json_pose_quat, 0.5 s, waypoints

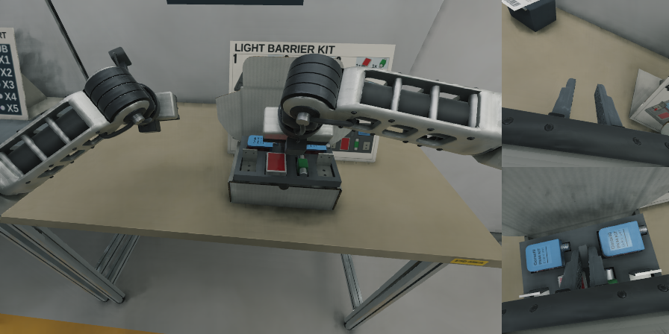R 502 -3 124, 59 5 -81, 8 -100 0, 11. L 535 305 148, 77 28 -58, 34 -94 0, 30. Base. Head 10 42. Camera 123 15 393, 73 13 -67, 17 -98 0
{"right": {"position": [0.502, -0.003, 0.124], "rotation": [0.012, -0.950, -0.035, -0.309], "gripper": 0.011}, "left": {"position": [0.535, 0.305, 0.148], "rotation": [0.080, -0.874, -0.155, -0.454], "gripper": 0.030}, "base": [0.000, 0.000, 0.000], "head": [0.174, 0.733]}

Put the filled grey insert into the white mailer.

{"right": {"position": [0.523, 0.000, 0.086], "rotation": [0.012, -0.950, -0.033, -0.310], "gripper": 0.000}}
